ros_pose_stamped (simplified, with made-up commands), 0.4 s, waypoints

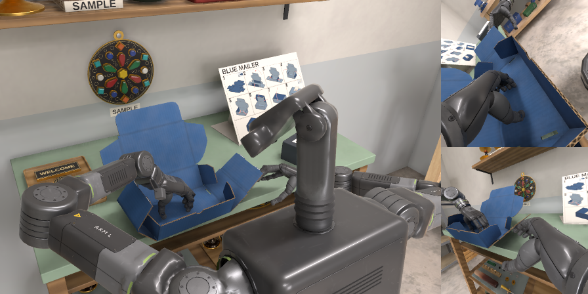R 457 -233 850, 18 82 -54, 88 10 46, 75, tips 15 2 124, 21 92 125, 4 92 125, -13 92 122, -27 90 109. L 529 37 817, 8 -1 -100, -2 100 -1, 62, tips 14 -10 124, 21 -86 125, 4 -89 125, -13 -90 121, -27 -92 108. Base. Camera -300 414 1569, 73 -46 -51, -51 -86 4
right_pose: {position: {x: 0.4570, y: -0.2325, z: 0.8501}, orientation: {x: -0.503, y: -0.721, z: -0.442, w: 0.181}}
right_gripper: {position: 0.0750}
right_thumb: {thumb_x: 0.0146, thumb_y: 0.0018, thumb_z: 0.1242}
right_index: {index_x: 0.0209, index_y: 0.0919, index_z: 0.1253}
right_middle: {middle_x: 0.0039, middle_y: 0.0918, middle_z: 0.1253}
right_ring: {ring_x: -0.0126, ring_y: 0.0924, ring_z: 0.1215}
right_little: {little_x: -0.0269, little_y: 0.0904, little_z: 0.1087}
left_pose: {position: {x: 0.5295, y: 0.0373, z: 0.8172}, orientation: {x: -0.011, y: 0.999, z: -0.004, w: 0.038}}
left_gripper: {position: 0.0619}
left_thumb: {thumb_x: 0.0140, thumb_y: -0.0105, thumb_z: 0.1238}
left_index: {index_x: 0.0205, index_y: -0.0856, index_z: 0.1252}
left_middle: {middle_x: 0.0040, middle_y: -0.0891, middle_z: 0.1251}
left_ring: {ring_x: -0.0126, ring_y: -0.0904, ring_z: 0.1214}
left_little: {little_x: -0.0273, little_y: -0.0916, little_z: 0.1082}
base: {forward: 0.0000, left: 0.0000, turn_left: 0.000}

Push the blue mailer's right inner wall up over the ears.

right_pose: {position: {x: 0.4632, y: -0.1794, z: 0.8695}, orientation: {x: -0.456, y: -0.636, z: -0.606, w: 0.140}}
right_gripper: {position: 0.0755}
right_thumb: {thumb_x: 0.0147, thumb_y: 0.0019, thumb_z: 0.1243}
right_index: {index_x: 0.0209, index_y: 0.0921, index_z: 0.1254}
right_middle: {middle_x: 0.0039, middle_y: 0.0923, middle_z: 0.1252}
right_ring: {ring_x: -0.0126, ring_y: 0.0926, ring_z: 0.1215}
right_little: {little_x: -0.0272, little_y: 0.0928, little_z: 0.1079}
left_pose: {position: {x: 0.5280, y: 0.0407, z: 0.8020}, orientation: {x: -0.010, y: 0.999, z: 0.008, w: 0.034}}
left_gripper: {position: 0.0677}
left_thumb: {thumb_x: 0.0146, thumb_y: -0.0058, thumb_z: 0.1240}
left_index: {index_x: 0.0210, index_y: -0.0889, index_z: 0.1256}
left_middle: {middle_x: 0.0040, middle_y: -0.0893, middle_z: 0.1251}
left_ring: {ring_x: -0.0126, ring_y: -0.0902, ring_z: 0.1214}
left_little: {little_x: -0.0271, little_y: -0.0912, little_z: 0.1089}
base: {forward: 0.0001, left: 0.0001, turn_left: 0.000}
